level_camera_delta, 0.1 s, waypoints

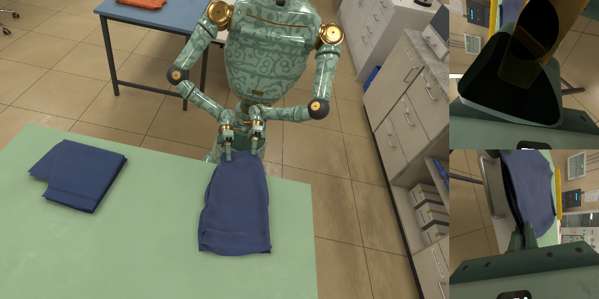R 152 947 801, 13 41 -90, 1 -91 -41, 7. L 264 930 837, -8 41 -91, -2 91 41, 4. Base. Camera 1756, 10 74 67, 99 -14 0

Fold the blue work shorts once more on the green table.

R504491506501501500499 L506493505500500500496 B500500500
